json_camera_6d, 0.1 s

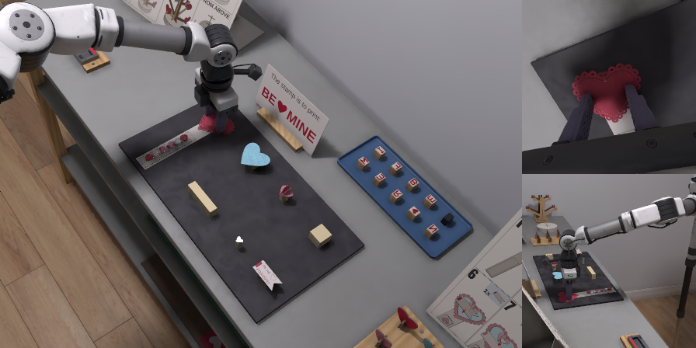R -104 -125 1313, -9 56 82, 51 74 -45, 42. Base. Camera 1040, 9 -56 -82
{"arm": {"position": [-0.104, -0.125, 1.313], "rotation": [0.856, -0.379, 0.351, 0.509, 0.736, -0.447], "gripper": 0.042}, "base": [0.000, 0.000, 0.000]}

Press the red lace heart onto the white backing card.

{"arm": {"position": [-0.104, -0.124, 1.313], "rotation": [0.856, -0.380, 0.350, 0.509, 0.735, -0.448], "gripper": 0.038}, "base": [0.000, 0.000, 0.000]}
